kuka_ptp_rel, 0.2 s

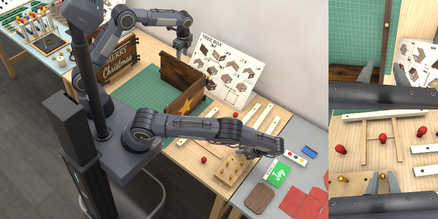R joints 62 56 19 61 -4 79 -138, 397 -505 63, -1 62 -79, 100 1 0, 20. L joints -31 52 -14 62 -7 74 115, 564 13 268, 0 0 -100, 100 1 0, 46. Torso joints 587. Base. Camera -450 -743 1313, 49 42 -77, 66 -75 1

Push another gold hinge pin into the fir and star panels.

R: GRIP(0.0)
